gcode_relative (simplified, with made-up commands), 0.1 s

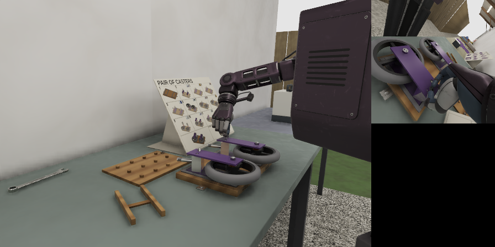R 498 -45 80, 0 0 -100, -71 71 0, 5, tips 14 25 91, 15 48 92, 5 36 62, -8 34 56, -18 33 50. Base. Camera -223 436 307, 89 -41 -21, -41 -91 1

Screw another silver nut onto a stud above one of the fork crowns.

G91 G1 X0.5 Y-0.1 Z0.0 A0.0 B0.0 C-5.5 S1.4
M100 (thumb) 0.5 2.9 -1.0
M100 (index) 0.5 -0.9 -1.6
M100 (middle) 0.0 -0.1 -1.1
M100 (ring) 0.0 0.0 -1.6
